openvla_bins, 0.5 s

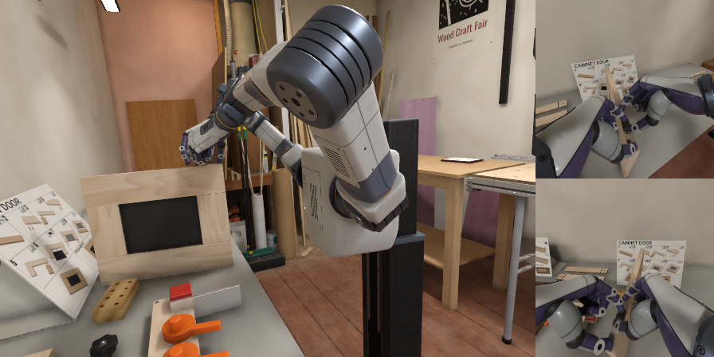R -190 -52 739, 16 88 -46, -98 10 -14, 23, tips 16 21 124, 15 74 125, 6 43 74, -10 40 66, -22 39 60. L -162 -50 733, -4 66 75, 98 -11 15, 27, tips 15 -17 124, 15 -75 126, 6 -43 74, -10 -40 66, -21 -39 60. Base. Camera 386, -8 -98 -18

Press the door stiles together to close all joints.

127 150 130 128 128 128 70 127 128 128 128 128 128 128 128 127 128 128 128 128 128 128 126 146 132 128 128 128 79 127 127 129 128 128 128 128 128 128 128 128 128 128 128 128 128 128 128
